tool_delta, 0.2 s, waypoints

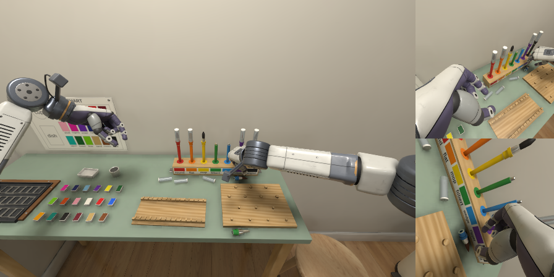R 129 484 520, 29 92 26, -51 -8 86, 15, tips 14 26 124, 15 68 126, 6 44 74, -10 40 66, -22 39 59. L -273 295 449, 56 78 -26, -32 -9 -94, 13, tips 15 -27 124, 15 -66 126, 6 -43 74, -10 -40 66, -21 -39 60. Base. Camera 557, 0 55 84, 100 0 0

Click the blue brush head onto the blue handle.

R503504507499486486501t501501500i500500500m500500500r500500500l500500500 L500500500500500500501t500501500i500500500m500500500r500499499l500500500 B500500500
